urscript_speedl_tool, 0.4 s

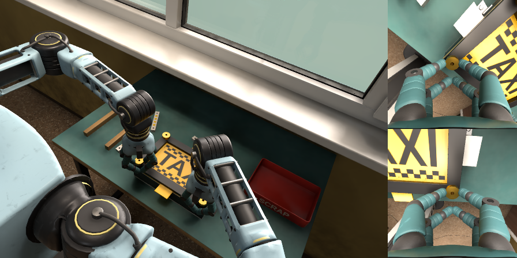R 81 652 355, 0 100 -1, 88 0 -48, 19, tips 19 -17 130, 19 18 131, -19 6 126, -19 -5 126. L -93 652 473, -1 100 0, 98 1 20, 20, tips 18 18 131, 19 -18 131, -19 -7 127, -19 7 127. Base. Camera 731, 7 72 69, 100 -10 0

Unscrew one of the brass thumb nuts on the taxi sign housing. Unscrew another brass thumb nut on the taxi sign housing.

speedl(in_tool([0.017, 0.035, 0.001, 0.00, 0.00, -2.23]), a=5) # right
rq_move(247) # right
set_thumb([0.000, 0.000, 0.000]) # right
set_index([0.000, 0.000, 0.000]) # right
set_middle([0.000, 0.000, 0.000]) # right
set_ring([0.000, 0.000, 0.000]) # right
speedl(in_tool([0.017, 0.036, -0.001, -0.01, -0.01, -2.22]), a=5) # left
rq_move(244) # left
set_thumb([0.000, 0.002, 0.001]) # left
set_index([0.000, -0.001, 0.000]) # left
set_middle([0.000, -0.002, 0.001]) # left
set_ring([0.000, 0.002, 0.000]) # left
set_base([0.000, 0.000, 0.000])
